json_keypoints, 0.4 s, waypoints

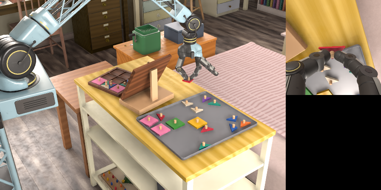R 847 59 106, 1 -1 -100, 95 -32 1, 6, tips 0 -18 176, 30 126 156, 0 11 179, -30 126 156. Base. Camera -34 -1352 983, 35 79 -51, 90 -43 -4
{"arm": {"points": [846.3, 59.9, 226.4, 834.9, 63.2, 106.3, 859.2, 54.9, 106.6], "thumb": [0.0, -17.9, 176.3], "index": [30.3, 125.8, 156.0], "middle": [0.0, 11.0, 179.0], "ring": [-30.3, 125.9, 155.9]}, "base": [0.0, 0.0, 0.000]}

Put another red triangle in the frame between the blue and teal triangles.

{"arm": {"points": [831.5, 161.6, 230.4, 822.5, 163.1, 110.3, 842.3, 160.7, 110.5], "thumb": [0.0, -10.2, 173.4], "index": [30.3, 127.6, 154.1], "middle": [0.0, -0.6, 174.0], "ring": [-30.3, 128.3, 153.2]}}
